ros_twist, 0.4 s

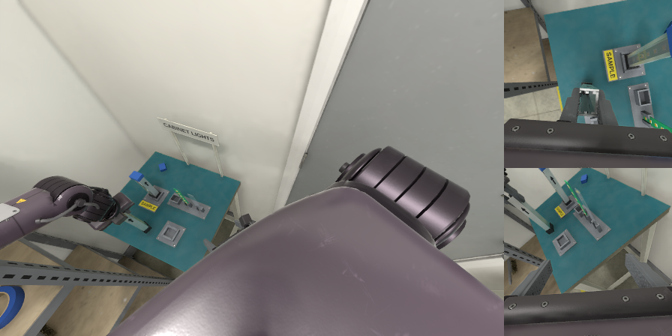R 283 -67 183, 75 20 -63, -1 -95 -32, 110. L 562 172 172, 34 8 -94, 23 -97 0, 23. Base. Head -39 56. Camera 109 -45 793, 43 -35 -83, -63 -77 0

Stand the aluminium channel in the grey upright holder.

right_twist: {linear: {x: 0.000, y: 0.000, z: 0.000}, angular: {x: 0.00, y: 0.00, z: 0.00}}
right_gripper: {position: 0.110}
left_twist: {linear: {x: 0.000, y: 0.000, z: -0.041}, angular: {x: 0.00, y: 0.00, z: 0.00}}
left_gripper: {position: 0.000}
cmd_vel: {linear: {x: 0.000, y: 0.000}, angular: {z: 0.000}}
head: {pan: 0.00, tilt: 0.00}
